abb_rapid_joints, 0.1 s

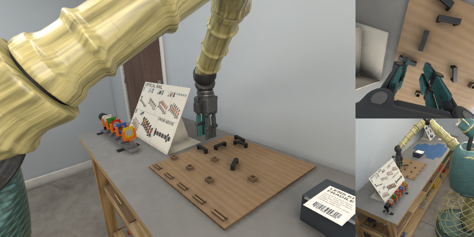R joints 131 35 30 101 -57 -56 62, 757 -275 958, -2 1 -100, -41 -91 0, 36. Torso joints 638. Base. Camera -7 -617 1284, 81 50 -30, 50 -86 -8
MoveAbsJ [130.8,34.7,29.6,101.1,-57.0,-55.8,61.7], vmax, fine, tool0;
g_MoveTo 36.0;
Set_torso [637.6];
Set_base [0.0,0.0,0.0];

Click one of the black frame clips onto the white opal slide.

MoveAbsJ [127.4,34.4,30.5,94.9,-56.4,-56.7,57.8], vmax, fine, tool0;
